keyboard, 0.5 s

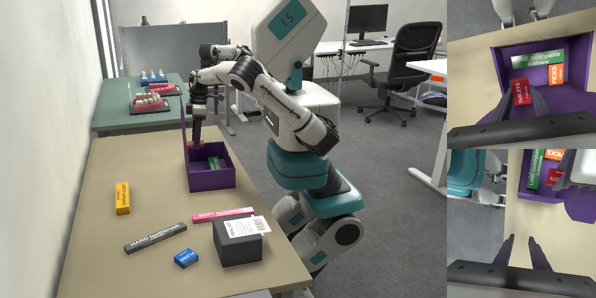R -72 515 1542, 0 100 0, -99 0 -17, 39. L -126 576 1343, -12 99 -3, 16 -1 -99, 43. Base. Camera 1482, -1 41 91, 100 3 0

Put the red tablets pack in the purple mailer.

L> d1 f79 x3
